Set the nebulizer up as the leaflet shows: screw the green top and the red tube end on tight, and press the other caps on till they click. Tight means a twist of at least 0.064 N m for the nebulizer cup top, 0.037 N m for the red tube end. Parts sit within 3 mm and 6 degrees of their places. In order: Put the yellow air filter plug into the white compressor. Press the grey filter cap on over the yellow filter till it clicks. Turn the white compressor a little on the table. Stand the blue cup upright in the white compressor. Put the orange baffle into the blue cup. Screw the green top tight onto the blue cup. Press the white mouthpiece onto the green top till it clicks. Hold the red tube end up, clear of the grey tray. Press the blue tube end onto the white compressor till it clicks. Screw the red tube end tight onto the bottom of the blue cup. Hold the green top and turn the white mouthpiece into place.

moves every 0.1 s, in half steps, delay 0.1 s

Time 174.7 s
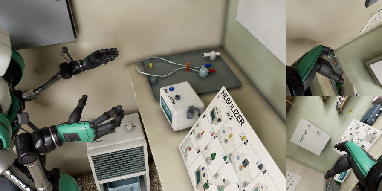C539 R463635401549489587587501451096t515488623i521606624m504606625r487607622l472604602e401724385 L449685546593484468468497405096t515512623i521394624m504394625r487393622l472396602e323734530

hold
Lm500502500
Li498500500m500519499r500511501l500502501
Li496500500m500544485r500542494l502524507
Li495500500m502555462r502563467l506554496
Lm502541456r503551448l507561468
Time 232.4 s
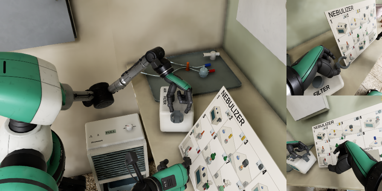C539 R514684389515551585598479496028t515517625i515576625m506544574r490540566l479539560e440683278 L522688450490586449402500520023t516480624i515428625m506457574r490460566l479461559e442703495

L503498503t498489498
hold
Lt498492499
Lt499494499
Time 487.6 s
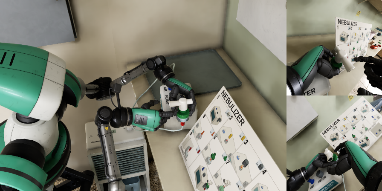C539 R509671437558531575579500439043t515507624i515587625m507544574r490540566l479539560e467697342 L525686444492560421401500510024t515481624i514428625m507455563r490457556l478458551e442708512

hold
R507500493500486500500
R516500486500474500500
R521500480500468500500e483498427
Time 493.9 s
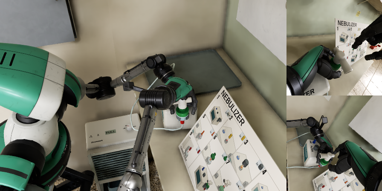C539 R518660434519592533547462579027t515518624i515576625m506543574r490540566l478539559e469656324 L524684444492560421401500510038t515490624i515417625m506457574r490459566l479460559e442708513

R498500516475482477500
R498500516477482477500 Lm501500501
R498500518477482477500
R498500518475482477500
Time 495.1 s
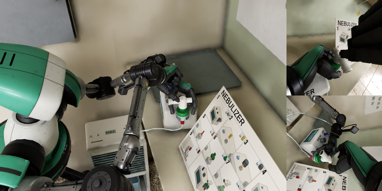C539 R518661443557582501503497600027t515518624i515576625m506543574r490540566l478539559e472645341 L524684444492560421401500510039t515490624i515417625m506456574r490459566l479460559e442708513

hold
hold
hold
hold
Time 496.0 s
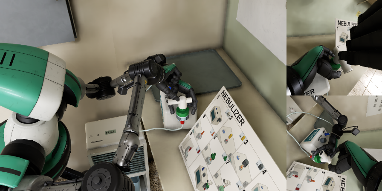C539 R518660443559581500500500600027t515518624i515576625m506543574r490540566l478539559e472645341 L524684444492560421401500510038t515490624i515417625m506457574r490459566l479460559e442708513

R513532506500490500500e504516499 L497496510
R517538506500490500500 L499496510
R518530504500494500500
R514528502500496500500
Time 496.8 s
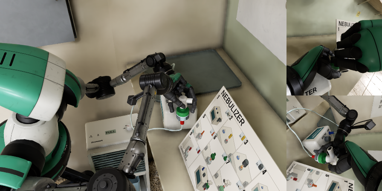C539 R523670445559581503494500600027t515518624i515576625m506543574r490540566l478539559e473650342 L524684446492560421401500510038t515490624i515417625m506457574r490459566l479460559e441707513

Rt500505500i500496500 Lt500495500i500506500
hold
Rt500505500 Lt500495500
Rt500504500i500496500 Lt500496500i500505500
Rt500503500 Lt500497500i500505500
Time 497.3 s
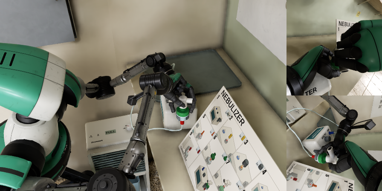C539 R523670445559581504494500600020t515523624i515572625m506543574r490540566l478539559e473651342 L524684446492560421401500510030t515485624i515422625m506457574r490459566l479460559e441707513

Rt500503500i500496500 Lt500497500
Rt500503500i500496500 Lt500496500i500499500
Rt500504500i500496500 Lt500496500
Ri500501500 Li500505500
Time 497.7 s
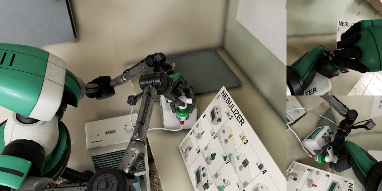C539 R523670445559581504494500600014t516527624i515568625m506543574r490540566l478539559e473650342 L524684446492560421401500510026t515482624i515424625m506457574r490459566l479460559e441707513

Rt500501500 Lt501486497i502517497m500500497r500500498l500500499
Rt500509498i501490498m500500499r500500499l501500499 Lt502476494i503526494r500500497l500500497
Rt502519494i503479494m500500497r500500497l501500497 Lt502472492i503528492m500500497
Rt502526490i504472490 Lt502471492i503529492m500500497r500500497l501500498
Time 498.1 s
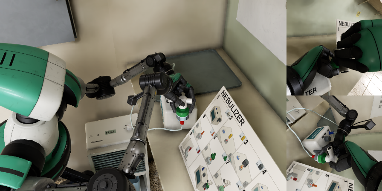C539 R523670445559581504494500600011t515529624i515567625m506543574r490540566l479539559e473650342 L524684446492560421401500510023t515480624i515426625m506457572r490460564l479460557e441707513

Rm500500497r500500497 Lm500500497r500500497l501499498
Rt502526490i504473490m500500497r500500497l500500498 Lm500500497l500499498
Rt503526490m500500497r500500497l501500498 Lm500500497r500500497l500500498
Rm500500497r500500497l501501498 Li505528491m500500497l500500498
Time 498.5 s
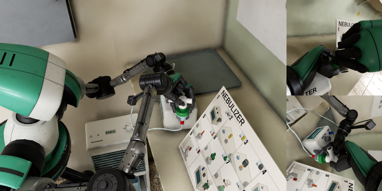C539 R523670445559581504494500600010t515530624i515566625m507544570r490540562l479539556e473651342 L524684446492560421401500511023t515480624i514426625m506457568r490460561l479459554e441707513

Rm500500497r500500497l500501498 Lm500500497r500499497l500499498
hold
Rm500500497r500501497l500500498 Lm500499498r499499498l500499498
R500496500 L498502500
R500494500 L498504500
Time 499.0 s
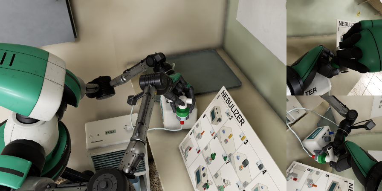C539 R523670445559581504494500600010t515530624i515566625m507544566r491540558l479540553e473650342 L524684446492560421401500510023t515480624i515426625m506456564r490459557l479459552e442707513

R500492500m500501498r499501499l500501499 L500506500m500499499r500499499
hold
hold
Rr500502499l500501499
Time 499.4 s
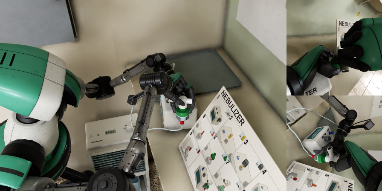C539 R523670445558581504494500600010t516530624i515566625m507545563r490542556l478541551e473650342 L524684446492560421401500511024t516480624i516427625m506455563r490458556l478458551e441708513

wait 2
R500498498 L498502498
R500500498t501520493i504480493 L498500498
R498500500t500507498i501493498
R498500500t500499500i499500500
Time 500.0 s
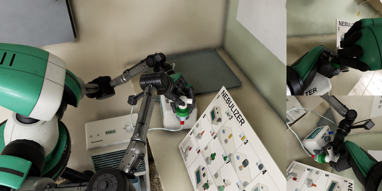C539 R523670445559581504494500600011t516530624i516566625m507545563r490543556l478542551e473651342 L524684446492560421401500511024t516480624i516426625m506455563r490458556l478458551e441707513

Rt500499500i499501500 L498500500
Rt500499500i500502500
Rt500498500i500502500
Rt500493500i500505500m500500502r500499501l500499501
Rt499491500i500507500m500499506r500499502l501497503
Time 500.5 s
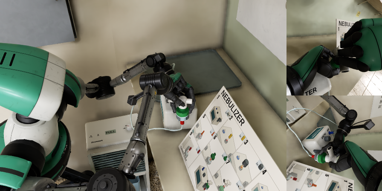C539 R523670445559581504494500600015t516527624i515569625m507545563r490543556l478542551e473651342 L524684446492560421401500510024t515480624i516426625m506455563r490458556l478458551e441707513

Rt499494500i500505500r500498506l500499504
Ri500501500m500500506r500499504l500499503
Rm500500506r500499506l500499505 L498500500500498500500
Rr500499505l501499504 L498500500500488500500
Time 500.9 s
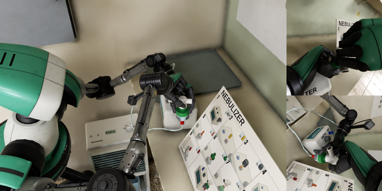C539 R523670445559581504494500600025t516519624i515575625m507544569r490541560l478540554e473651342 L524684446492560421401500510024t515480624i516426625m506455563r490458556l478458551e441707513

Rl501500504 L496500500500476500500
R502500502r500500502 L494500499500470500500
R506502503500498500500 L494500499500468500500
R506502501 L496500498500468500500
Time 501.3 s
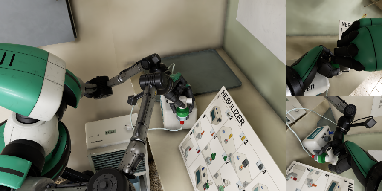C539 R523670445559581504494500600025t515519624i515574625m507544574r490540565l479539559e473651342 L524684446503560420400500497024t515480624i516426625m506455563r490458556l478458551e438708515

L496500498500470500500
L498500498500480500500
R500498500 L498500500
hold
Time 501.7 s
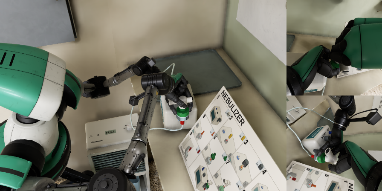C539 R524670445559581504493500600025t515519624i515574625m507544574r490540566l479539559e473651342 L524684445518560422403500477024t515480624i516427625m506455563r490458556l478458551e435708516

hold
hold
Rt500505500i500495500
hold
Ri500495500
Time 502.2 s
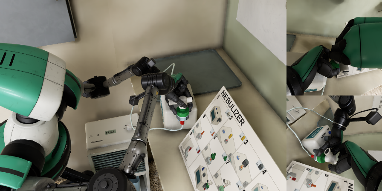C539 R524670445559581504493500600024t515519624i515574625m507544574r490540566l479539559e473651342 L524684445519560422403500477024t515480624i516427625m506455563r490458556l478458551e435708516

Rt499504500i500495500
Rt499504500i500495500
Rt500504500i500495500
Rt500499500i500499500
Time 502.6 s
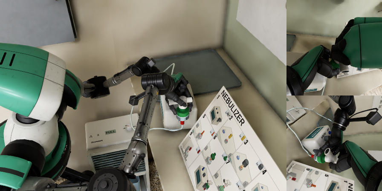C539 R524670445559581504493500600015t515526624i515567626m507544574r490540566l479539559e473651342 L524684445518560422403500477024t515480624i516427625m506455563r490458556l478458551e435708516

R500500500t501513497i502486496m500500499r500500499l500500499
Rt503527490i505473489m500500497r500500497l500500497
Rt504537484i507464482
R498502500502500500500t504535485m500500497r500500497
R498508498m500500497r500500497l501501498
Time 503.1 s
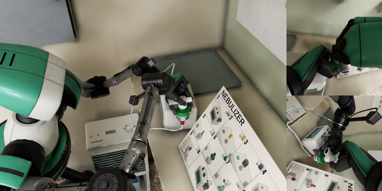C539 R524670445559581504493500600011t516529624i518565625m507544571r490540563l479539557e473651342 L524684446519560422403500477024t515480624i516427625m506455563r490458556l478458551e435708516

R500510498504500500500m500500497l501501498
R500514498504500500500t506534485m500500497r500500497l501501498
R500514498504500502500m500500497l500500498
Rm500500497r500501497l500500498
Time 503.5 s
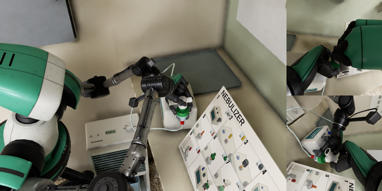C539 R524671445559580507493497600010t513529624i515565625m507544567r490540560l479541554e473652341 L524684446519560422403500477024t515480624i516427625m506455563r490458556l478458551e435708516

R502514500
Rm500501497l500501498
Ri507465483r499501498
hold
hold
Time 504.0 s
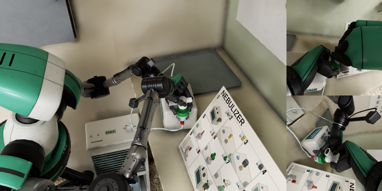C539 R524671445558581508493496600011t513529624i515565625m507545563r490542557l478541551e473653340 L524684446519560422403500477024t515480624i516427625m506455563r490458556l478458551e435708516

R504520500t508537483i507463481r500502499
R506528499i508462480 Lt503471492r500499500
Rt509538482
Rt507537482 L502500500
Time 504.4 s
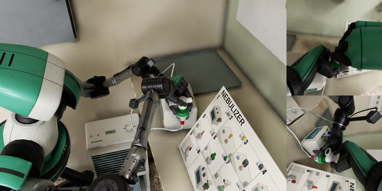C539 R524671445559580508493495600010t512529623i515565625m507545563r490543556l478541551e473653340 L524684445519560422403500477024t515479624i515426625m506455563r490457556l478458551e435708516

hold
hold
R504526500
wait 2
R504516500 L502502500
R502506500 L502504500
R502498500
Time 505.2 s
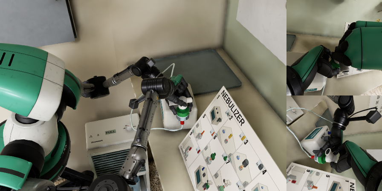C539 R524671445559581508493495600011t512529623i515565625m507545563r490543556l478541551e473653340 L524684445519560422403500477024t515479624i515426625m506455563r490457556l478458551e435709516

R500492500
hold
hold
hold
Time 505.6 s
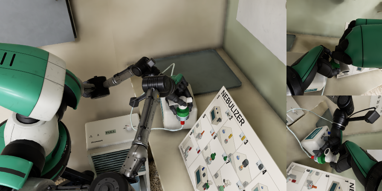C539 R524671445558581507493496600011t514529623i515564625m507545563r490543556l478541551e473653341 L524684445519560422403500477024t516479624i516426625m506455563r490457556l478458551e435709516

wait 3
R498496500
R498494500
hold
R500494500t505538482
hold
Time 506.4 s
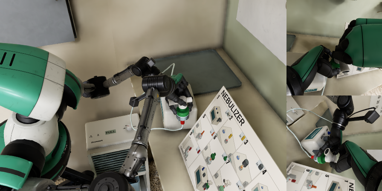C539 R524670445558581507493496600011t514529623i515564625m507545563r490543556l478541551e473653341 L524684445519560422403500477024t516479624i516426625m506455563r490457556l478458551e435709516

hold
R498500498
R498504498t503530488i506470487
R498504498t501511497i502489497 L500504500
Rt500499500i500501500
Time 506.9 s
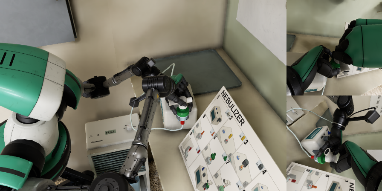C539 R524671445558581507493496600011t513529623i515564625m507545563r490543556l478541551e473653341 L524684445519560422403500477024t516479624i516426625m506455563r490457556l478458551e435709516

Rt500499500i500501500
Rt500499500i500501500
Rt500498500i500501500
Rt501494500i500505500m500500502r500499501l500499501
Rt501491500i500510500m500499506r500499502l500499504
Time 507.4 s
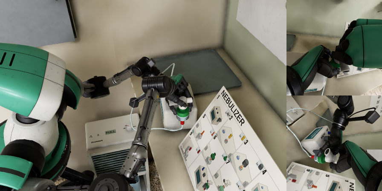C539 R524671445558581507493496600015t513526624i515567625m507545563r490543556l478541551e473653340 L524684445518560422403500477024t516479624i516426625m506455563r490457556l478458551e435709516

Rt501494501i500508500r500498506l500499503
Ri500503500m499500506r500499504l501499506
Rt501500500m499500506r500498506
Rt501500500r500499505l501499504
